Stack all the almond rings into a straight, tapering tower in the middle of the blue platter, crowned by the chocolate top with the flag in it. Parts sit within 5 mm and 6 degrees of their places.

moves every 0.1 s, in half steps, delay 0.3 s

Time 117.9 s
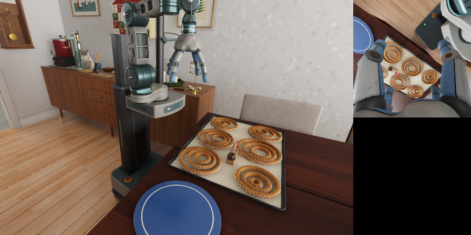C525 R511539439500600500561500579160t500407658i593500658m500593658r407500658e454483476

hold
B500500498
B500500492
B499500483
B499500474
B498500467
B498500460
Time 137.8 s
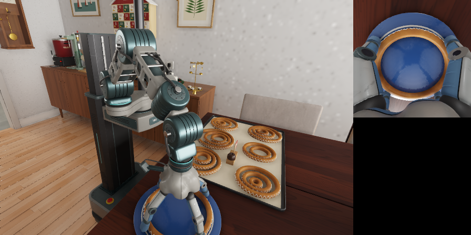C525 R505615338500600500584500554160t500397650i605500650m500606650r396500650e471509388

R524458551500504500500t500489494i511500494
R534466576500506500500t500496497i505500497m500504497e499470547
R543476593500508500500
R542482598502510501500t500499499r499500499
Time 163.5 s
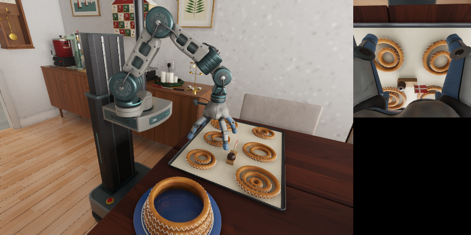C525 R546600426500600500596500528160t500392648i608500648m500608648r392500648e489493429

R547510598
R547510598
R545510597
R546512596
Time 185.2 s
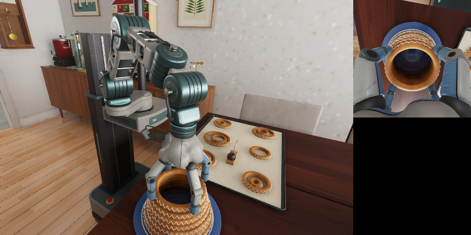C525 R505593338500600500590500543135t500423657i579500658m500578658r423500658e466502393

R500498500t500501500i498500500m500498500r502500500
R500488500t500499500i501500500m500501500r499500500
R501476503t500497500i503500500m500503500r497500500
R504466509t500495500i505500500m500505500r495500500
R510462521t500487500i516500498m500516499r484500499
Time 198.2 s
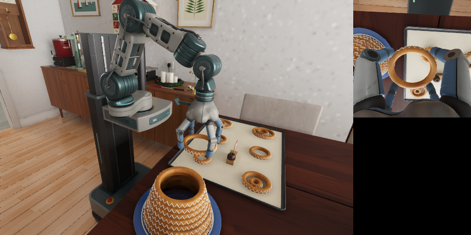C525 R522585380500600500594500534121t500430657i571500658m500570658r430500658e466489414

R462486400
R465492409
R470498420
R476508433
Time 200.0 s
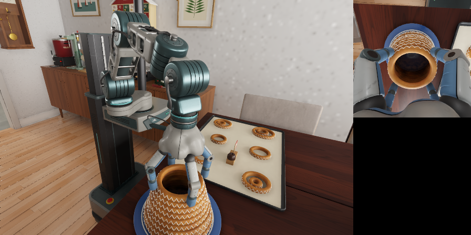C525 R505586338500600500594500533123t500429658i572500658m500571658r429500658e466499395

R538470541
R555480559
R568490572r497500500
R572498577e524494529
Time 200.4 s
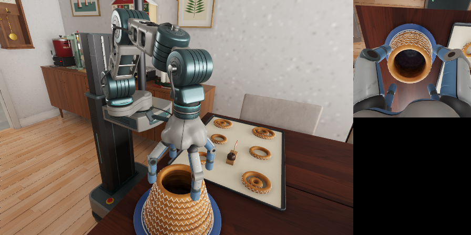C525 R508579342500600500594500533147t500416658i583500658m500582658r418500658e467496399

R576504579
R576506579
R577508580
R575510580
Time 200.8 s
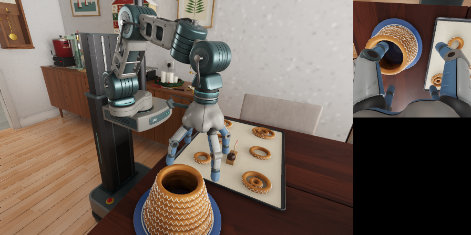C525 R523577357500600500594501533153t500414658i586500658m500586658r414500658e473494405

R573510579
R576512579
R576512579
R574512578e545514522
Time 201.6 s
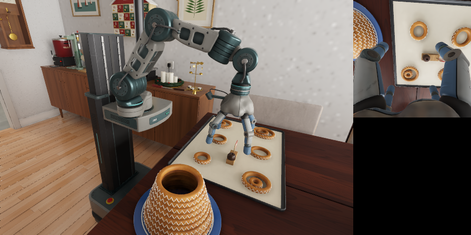C525 R555582391499600500594501533153t500414658i586500658m500586658r413500658e492496416

R574516578
R574518578
R574520578
R574520578
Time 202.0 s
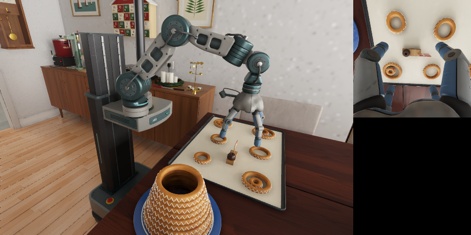C525 R571585408499600500594501533153t500414658i586500658m500586658r413500658e506500422

R574520578e562538537
R574520578
R571522578
R574524578
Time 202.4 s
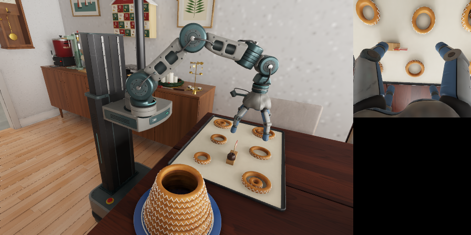C525 R587590425499600500594501533153t500414658i586500658m500586658r413500658e520506430

R572526577
R571526576
R572530574
R568532572
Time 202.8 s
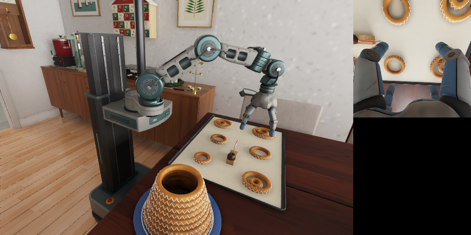C525 R603594441499600500594501533153t500414658i586500658m500586658r413500658e535515440

R559536561
R547536549499500497500
R532538532
R519538519
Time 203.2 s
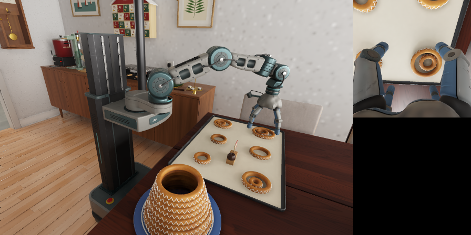C525 R618601457499600500594501533153t500414658i586500658m500586658r413500658e549526452

R507530507
R503518502
R500508500
hold
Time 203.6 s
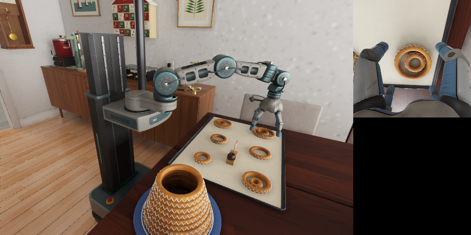C525 R624609463500600500594500533153t500414658i586500658m500586658r413500658e553532457

hold
hold
R500512500t500506500i495500500m500494500r504500500e499514497
R497524501t500512500i489500500m500488500r511500500
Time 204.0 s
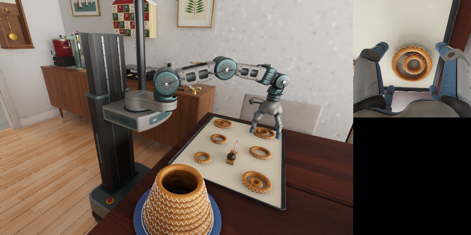C525 R624611463500600500594500533153t500414658i586500658m500586658r413500658e553533456

R497526501t500511500i489500500m500489500
R498516499t500511499i490500499m500489499r510500499
R500508500t500511500i490500500m500489500r510500500
R500504500t500512500i489500500m500488500r510500500
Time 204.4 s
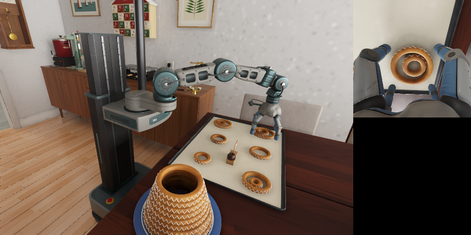C525 R624615464500600500594500533133t500424658i577500658m500576658r422500658e553535456

Rt500513500i488500500m500488500r511500500
Rt500505500i489500500m500490500r510500500
Rt500499500i501500500m500501500r510500500
R500498500t500503500i496500500m500495500r502500500
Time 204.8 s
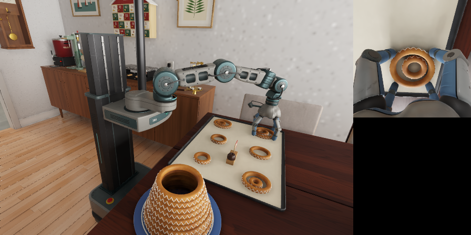C525 R624616464500600500594500533110t500437657i565500658m500566658r434500658e553536456

R500494500t500506500i492500500m500491500r505500500
R500486500r504500500
R498476499r505500500
R492460490
R482448479
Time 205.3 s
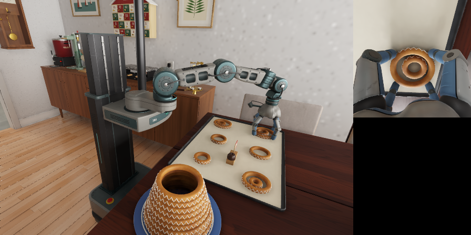C525 R624615464500600500594500533109t500437657i565500658m500565657r435500658e553535456

R462448459
R443454440
R430458427
R425462424e432448440
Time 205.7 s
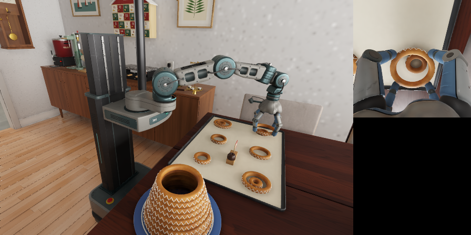C525 R621606461500600500594500533108t500437658i565500658m500565658r435500658e549527452

R424468421
R425472420
R424474421
R423474420
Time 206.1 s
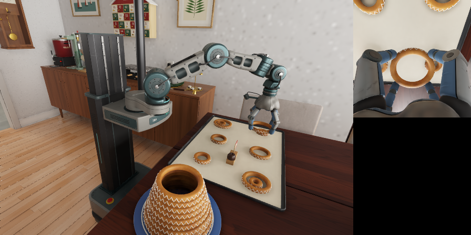C525 R606598445501600500594499533108t500437658i565500658m500565658r435500658e534515440

R424474418
R424476418
R423478420e433476460
R423480420
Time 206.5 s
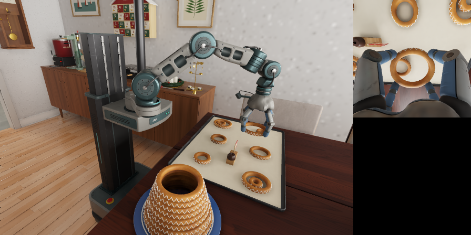C525 R590592428501600500594499533108t500437658i565500658m500565658r435500658e518506429

R424480418
R426480420
R424480418
R421480419
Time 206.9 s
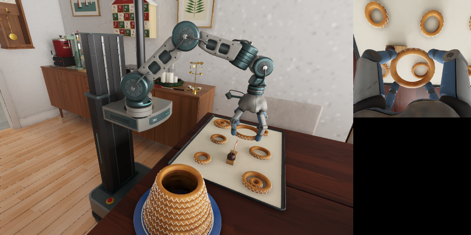C525 R573588411501600500594499533108t500437658i565500658m500565658r435500658e503500421

R423482420
R424482418
R424484418m501492500e445496475
R424484418m501492500
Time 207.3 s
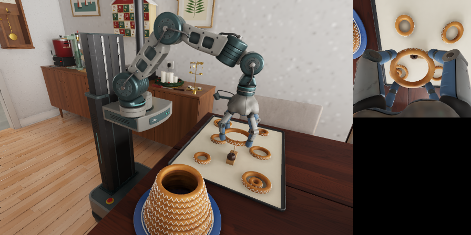C525 R557584393501600500594499533108t500437658i565500658m500565658r435500658e490495415

R423484420m501492500
R424486418m501492500
R422486417m501492500
R422486417m501492500
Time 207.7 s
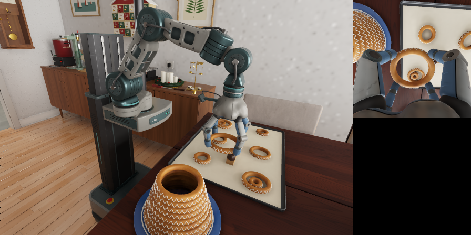C525 R540580376500600500594499533108t500437658i565500658m500565658r435500658e479494410

R424490421m502492500
R428492426i492500500m502492500
R435496430m502492500
R443500437m502492500
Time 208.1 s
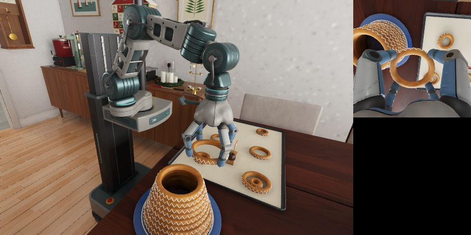C525 R523577358500600500594500533108t500437658i565500658m500565658r435500658e471494404

R451506450m502492500e480516475
R461510461m502492500
R476518475m502492500
R488526485m502492500
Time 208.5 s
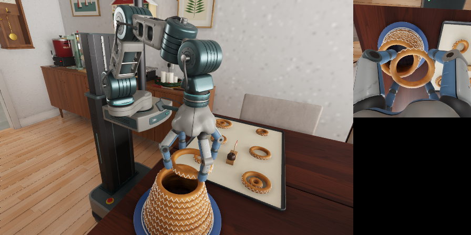C525 R510577344500600500594500533108t500437658i565500658m500565658r435500658e466497399

R496522495m502492500
R498514499m502492500
R502508501m502492500
Rm502492500
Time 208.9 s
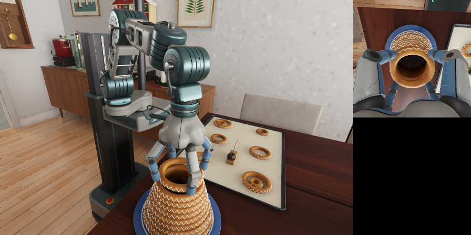C525 R505581339500600500594500533108t500437658i565500658m500565658r435500658e465499396

Rm502492500
Rm502492500
Rt500504500i494500500m501494500r503500500
R502500501t500501500i498500500m500498500r501500500
R502498501t500499500i501500500m500501500r499500500
R502488501t500497500i503500500m500503500r497500500
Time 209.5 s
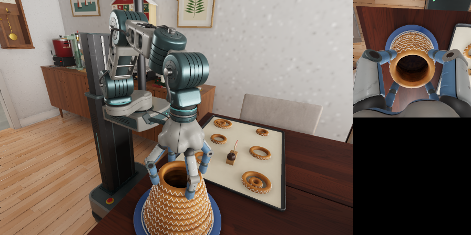C525 R505582339500600500594500533109t500437657i565500658m500565657r435500658e465499396

R501478503t500495500i505500500m500505500r495500500
R504468512t500483500i516500500m500516500r484500500
R511466524t500484500r486500500
R523474550
R534486574
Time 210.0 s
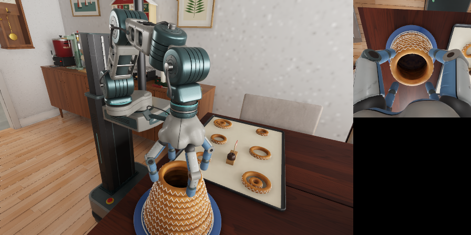C525 R505578340500600500594500533123t500429658i571500658m500572658r428500658e465497397

R542498591
R545506597
R546512600
R546514600
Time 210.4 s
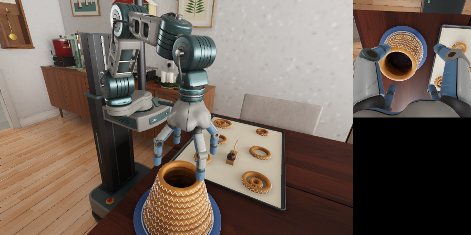C525 R512575354500600500594500533144t500418658i581500658m500582658r419500658e464492406

R546516600
R546516600e510498530
R547518598
R544520599
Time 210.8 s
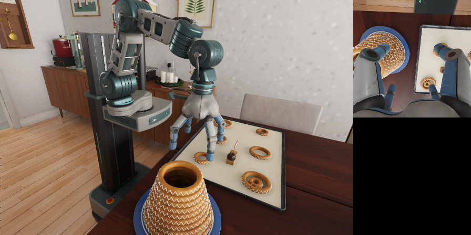C525 R522578376500600499594500533144t500418658i581500658m500582658r419500658e466489415

R547520598
R547520598
R544522599
R544524599
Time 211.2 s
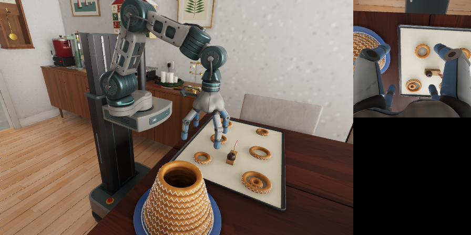C525 R532582397500600499594500533144t500418658i581500658m500582658r419500658e470488421

R547522598
R545522597
R545524597
R545524597e549516531
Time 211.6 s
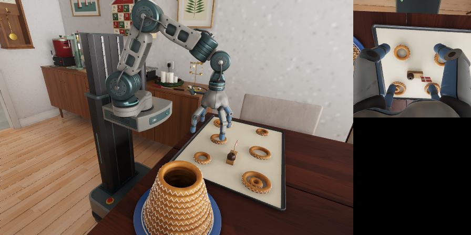C525 R541587418500600500594500533144t500418658i581500658m500582658r419500658e478489426

R547524598e550520534
R544526599e555520537
R544526599e555518540
R545526597e556524543
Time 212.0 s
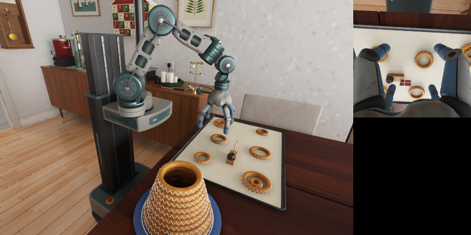C525 R551592439500600500594500533144t500418658i581500658m500582658r419500658e489492433

R543528596
R543530596
R544530594
R542528591
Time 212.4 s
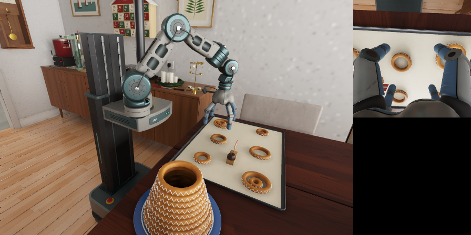C525 R561598460500600500594501533144t500418658i581500658m500582658r419500658e501497442

R537528580
R532528570
R525528554
R519526538
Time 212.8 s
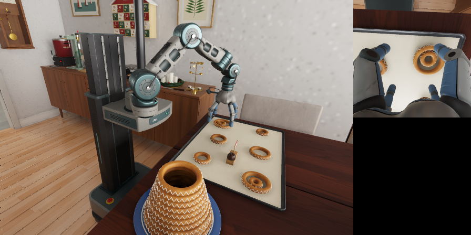C525 R570604480499600500594501533144t500418658i581500658m500582658r419500658e513503453

R510520518
R504516505
R500508500
hold
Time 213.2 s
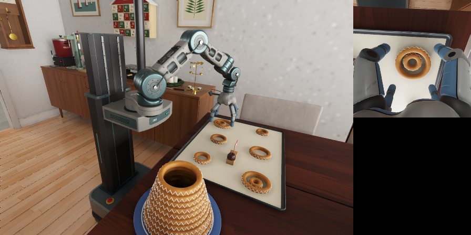C525 R574610488500600500594500533144t500418658i581500658m500582658r419500658e519508459

hold
hold
R500512500t500506500i495500500m500494500r504500500e501510498
R500522500t500512500i489500500m500488500r510500500e504516500
R500522500t500512500i489500500m500488500r510500500
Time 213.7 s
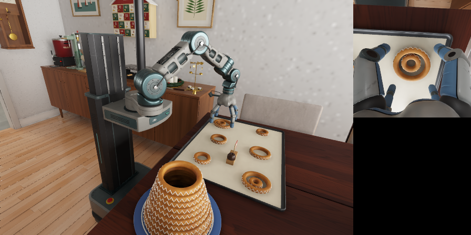C525 R574611489500600500594500533144t500418658i581500658m500582658r419500658e520508459

R500516500t500511500i489500500m500489500r510500500
R500510500t500512500i489500500m500489500r510500500
Rt500512500i489500500m500488500r510500500
Rt500512500i489500500m500488500r510500500
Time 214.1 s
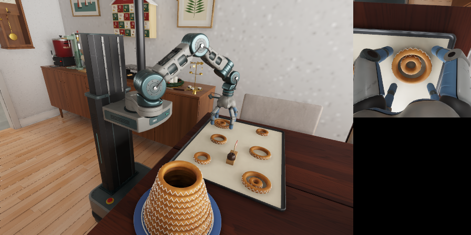C525 R574615489500600500594500533121t500430658i572500658m500571658r428500658e520511460

Rt500499500i489500500m500501500r510500500
Rt500498500i501500500m500501500r510500500
Rt500504499i496500499m500494499r503500499
Rt500507499i492500499m500491499r506500499
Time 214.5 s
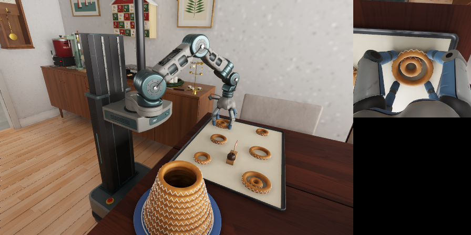C525 R574616489500600500594500533101t500441658i561500658m500562658r439500658e521511460

R500496500
R498486499m500492500r506500500
R499476497
R496462491
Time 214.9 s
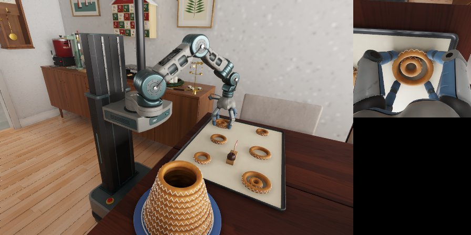C525 R574616489500600500594500533101t500442657i561500657m500562657r440500658e521511460

R490450479
R477448454
R468452430
R462456414
